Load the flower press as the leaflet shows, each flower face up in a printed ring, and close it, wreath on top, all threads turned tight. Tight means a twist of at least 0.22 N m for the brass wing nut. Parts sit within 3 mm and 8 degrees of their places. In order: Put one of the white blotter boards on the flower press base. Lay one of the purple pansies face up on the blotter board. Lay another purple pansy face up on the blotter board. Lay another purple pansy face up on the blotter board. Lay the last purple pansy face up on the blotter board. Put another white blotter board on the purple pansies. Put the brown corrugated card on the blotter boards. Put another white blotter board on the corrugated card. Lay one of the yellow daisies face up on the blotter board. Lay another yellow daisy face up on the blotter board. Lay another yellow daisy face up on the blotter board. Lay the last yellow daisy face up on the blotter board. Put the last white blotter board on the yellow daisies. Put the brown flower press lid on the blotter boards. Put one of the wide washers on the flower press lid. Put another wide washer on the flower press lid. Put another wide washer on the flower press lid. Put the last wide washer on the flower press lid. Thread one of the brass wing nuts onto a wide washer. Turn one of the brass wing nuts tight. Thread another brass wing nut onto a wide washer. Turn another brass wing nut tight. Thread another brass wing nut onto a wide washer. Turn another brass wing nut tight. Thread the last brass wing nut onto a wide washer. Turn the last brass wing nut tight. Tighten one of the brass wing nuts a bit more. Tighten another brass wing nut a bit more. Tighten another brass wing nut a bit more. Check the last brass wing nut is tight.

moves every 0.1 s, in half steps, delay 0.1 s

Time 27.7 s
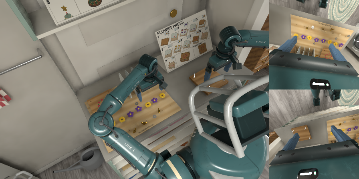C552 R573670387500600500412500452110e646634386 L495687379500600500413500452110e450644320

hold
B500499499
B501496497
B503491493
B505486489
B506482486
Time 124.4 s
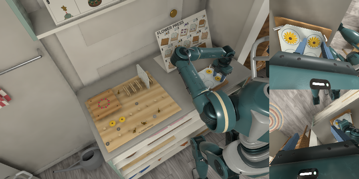C552 R659670420500600501401500485110e727635394 L605739438500600500548500413049e536663417

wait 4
L500482500
L496466499500500500507
L471458489
L443460477
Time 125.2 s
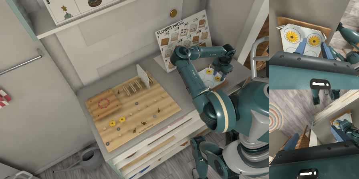C552 R659670420500600501401500485110e727635394 L605736438500600500548500413050e535662416

L412476465
L392494458e402492440
L383504454e397498427
L383506454499500502500
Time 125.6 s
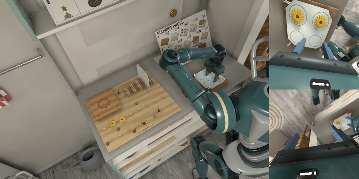C552 R659670420500600500401500485110e727635394 L587730431501600500549500413056e518658406

L382506453
L383504454
L383506454
L380506454e428532373
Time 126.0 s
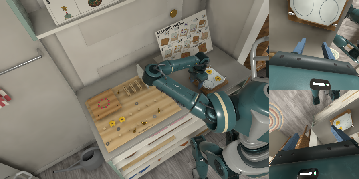C552 R659670420500600500401500485110e727635394 L562731421500600500549500413056e497662386

L382504455
L382504455
L380506454
L380506454502500501500
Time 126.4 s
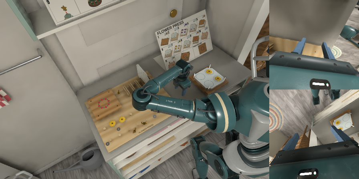C552 R659670420500600500401500485110e727635394 L536732411500600500549500413056e484671357

L380506454
L382504455
L380504454e520552413
L378506455e522546427
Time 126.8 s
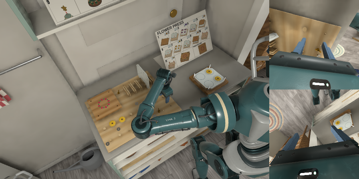C552 R659670420500600500401500485110e727635394 L511733401501600501549501413056e484684331

L379506456e522536442
L380504454e520528455
L378504455
L378506455
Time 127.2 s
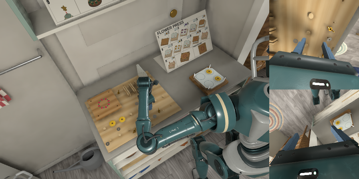C552 R659670420500600500401500485110e727634394 L485734391501600501549500413056e489693317

L379504453e505504489
L380506454500500503500e502506497
L397514461
L422522472
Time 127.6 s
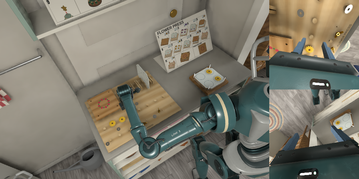C552 R659670420500600500401500485110e727635394 L460735381501600500549500413056e490695314

L454516485
L482506494
hold
hold
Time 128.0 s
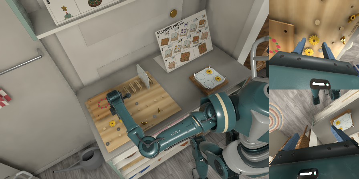C552 R659670420500600501401500485110e727635394 L449738377500600500549500413056e490694314

hold
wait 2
L498514499500500500497
L497526498500500500496
L498530499500500500497
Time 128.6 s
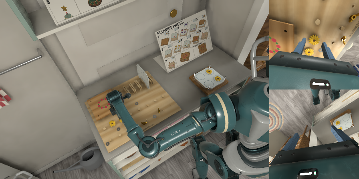C552 R659670420500600501401500485110e727635394 L449739377500600500549500413053e490693314

L500526500
L500516500
hold
hold
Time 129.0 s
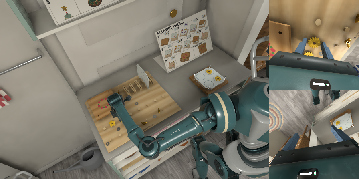C552 R659670420500600501401500485110e727635394 L449745376500600500549500413050e490693314

L500500500500500500497
hold
L500500500500500500497
hold
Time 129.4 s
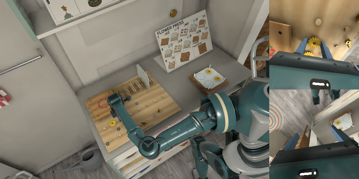C552 R659670420500600501401500485110e727635394 L449745376500600500549500413047e490693314

L500500500500500500497
hold
L500500500500500500497
hold
hold
